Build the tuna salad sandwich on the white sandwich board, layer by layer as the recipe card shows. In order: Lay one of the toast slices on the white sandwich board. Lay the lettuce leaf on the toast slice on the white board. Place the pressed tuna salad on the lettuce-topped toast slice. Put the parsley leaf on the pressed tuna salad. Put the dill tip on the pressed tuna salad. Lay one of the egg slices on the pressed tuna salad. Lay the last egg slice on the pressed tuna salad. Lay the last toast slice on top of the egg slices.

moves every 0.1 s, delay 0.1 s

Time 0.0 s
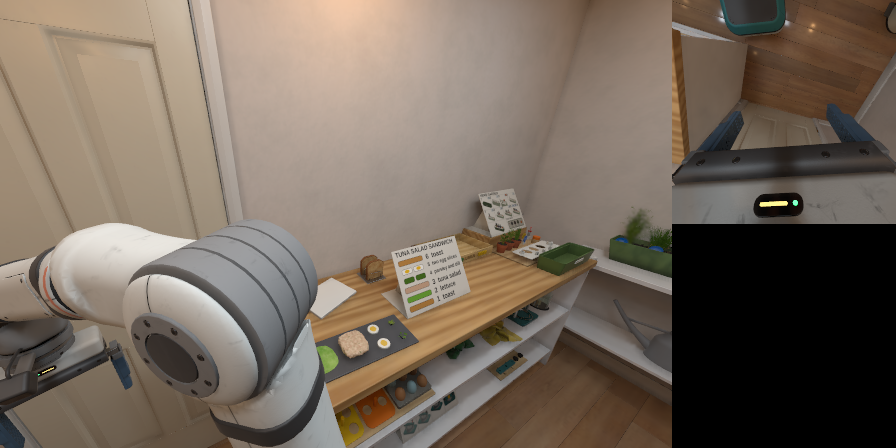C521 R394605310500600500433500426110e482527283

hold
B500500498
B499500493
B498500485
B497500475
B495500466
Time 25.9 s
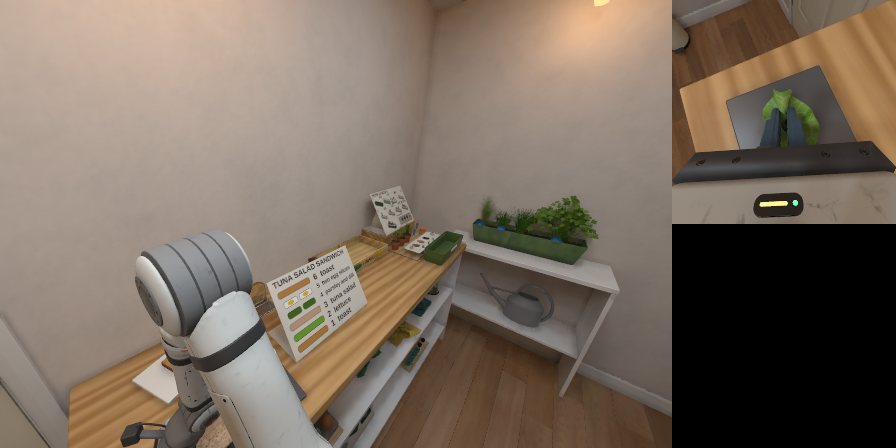C521 R400671308445579471454500589008e459538306

hold
hold
hold
R500503500500500499497
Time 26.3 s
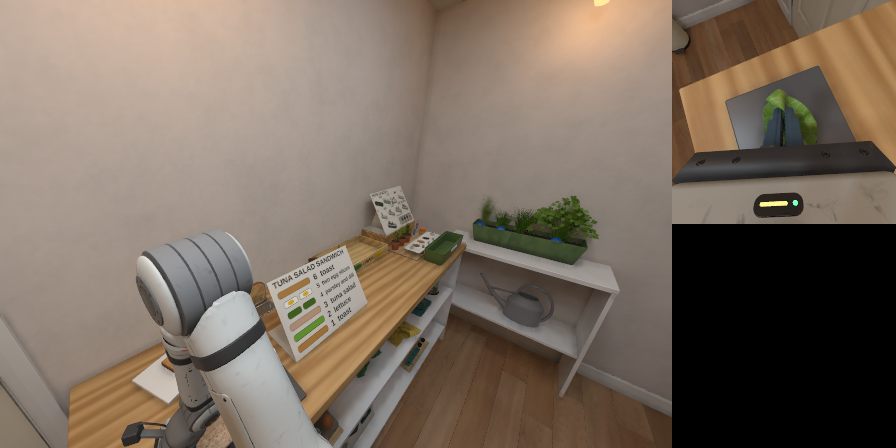C521 R400671308445578471454500589003e459538306

hold
hold
R500503500500500499504
R500502500
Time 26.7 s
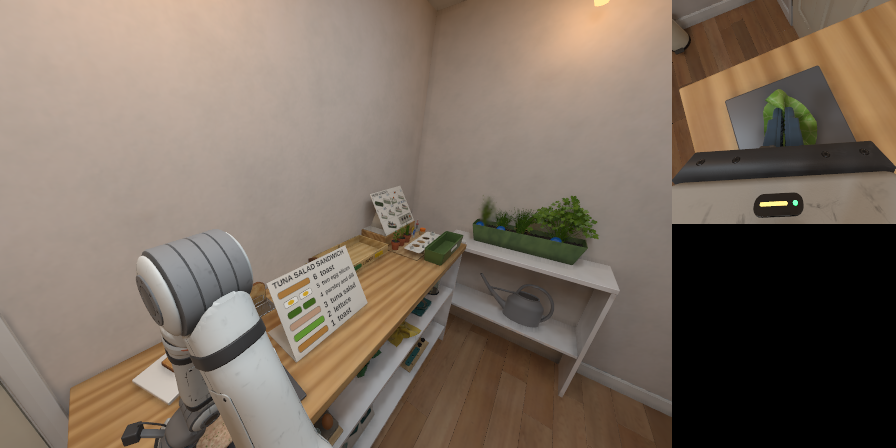C521 R400671308445578471454500589003e459538306

R500494500
R500483500500500500500
R498467505499501500500
R496457513499503500500
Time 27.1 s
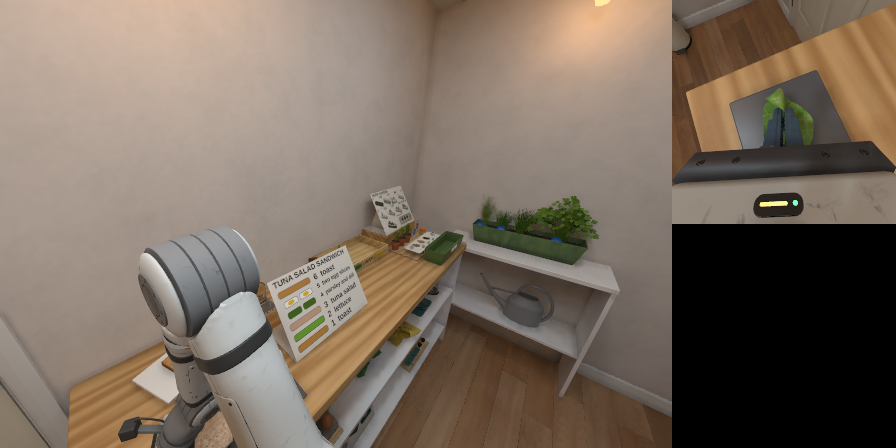C521 R400668308445579471454501589003e463536303

R491460529499505500500
R485469545499507499500
R481482556499508499500
R479492560499509500500
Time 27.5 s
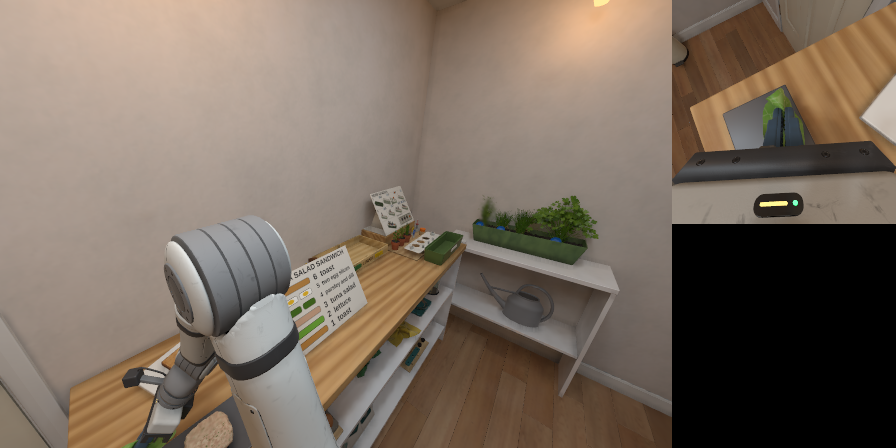C521 R395650323444579474461503592003e473532300

R479497560499508500500
R480498561500507500500
R480497561501507500500
R480497561501507501500
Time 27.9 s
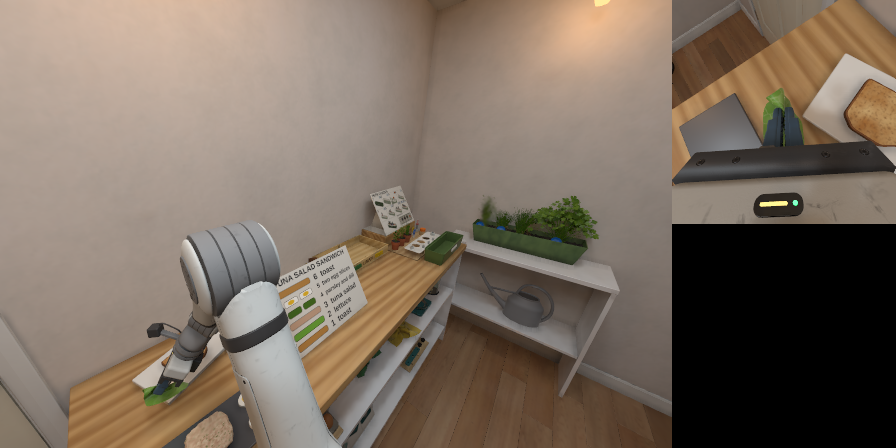C521 R387649346442578479471504595003e467537311

R480497560501506501500
R481499559502505500500
R482507554502505500500
R484516546502504501500
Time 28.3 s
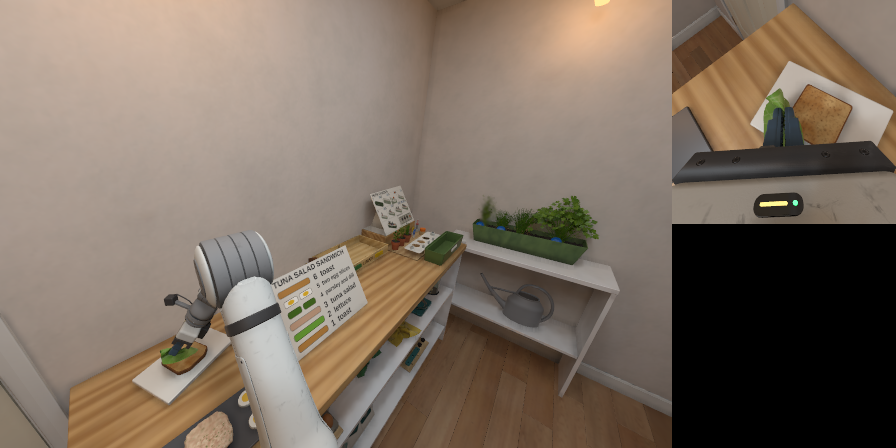C521 R378648376440579485479503598003e461546324

R488523532502503501500
R493527517
R496526506
R498523502501501500500
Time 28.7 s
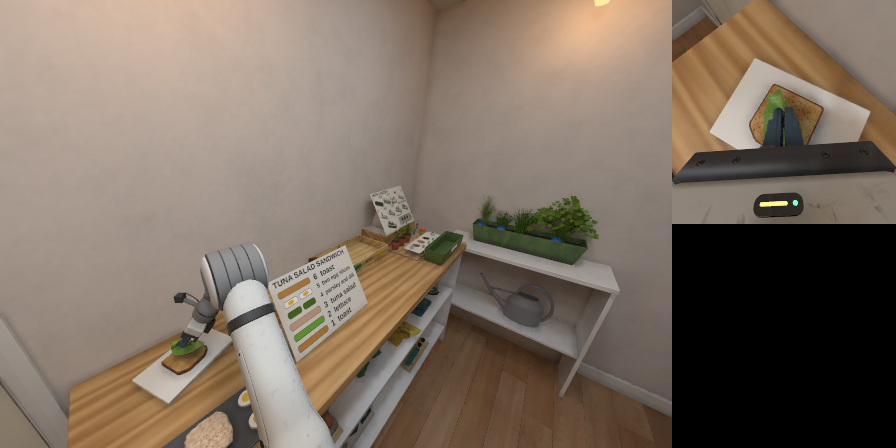C521 R374659388439579489483501599003e455556335

R499520500
R500517499
R500510499
R500504500500500500540
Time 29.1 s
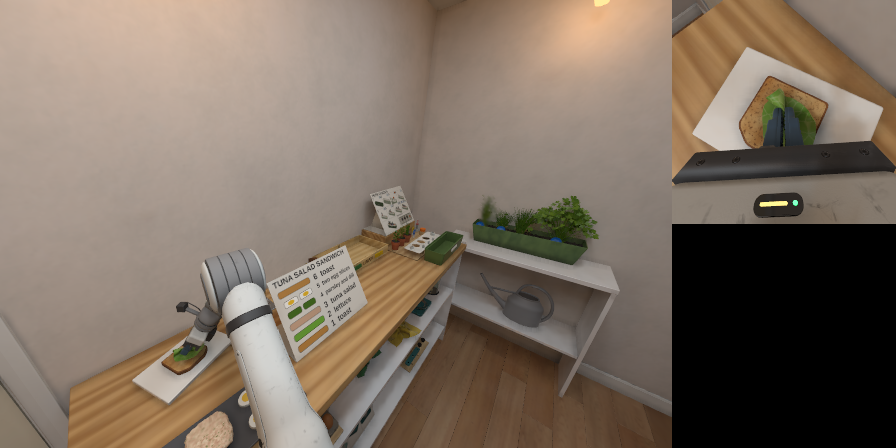C521 R373666388439579490483500599003e453560337

hold
hold
hold
hold
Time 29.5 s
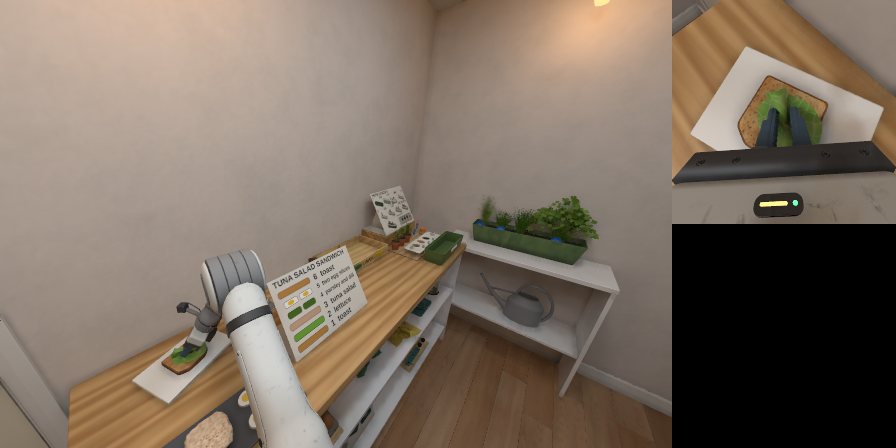C521 R373667388439579490483500599016e453561338

hold
hold
hold
hold
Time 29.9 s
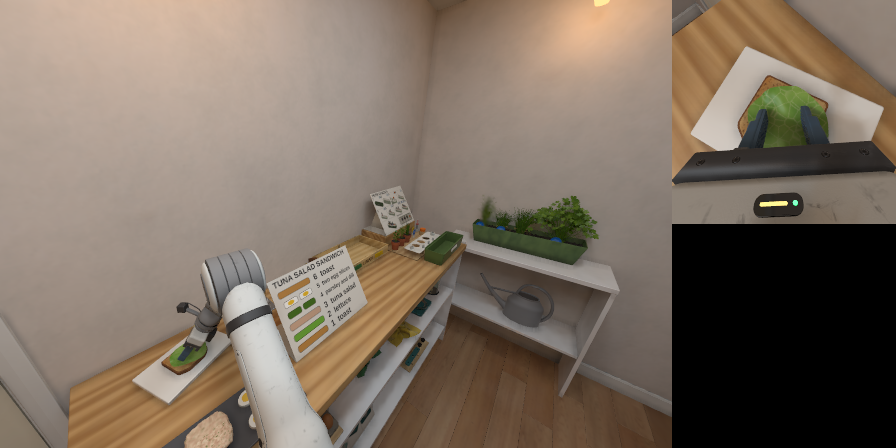C521 R373667388439579490483500599043e453561338

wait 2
R500493499
R501483499
R504470495500499500500
R511463489500496499540
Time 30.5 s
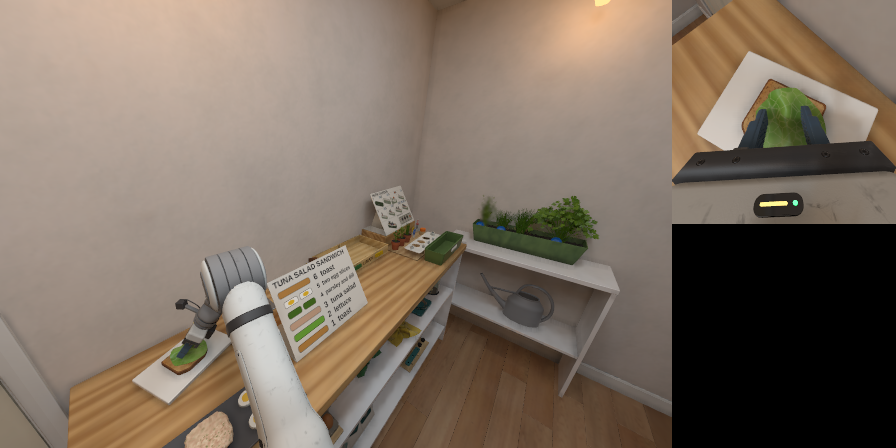C521 R373663388439579490483500599043e454559336

R524470476501492498540
R535484464501488497540
R541494457500486497540
R542500456500485498540
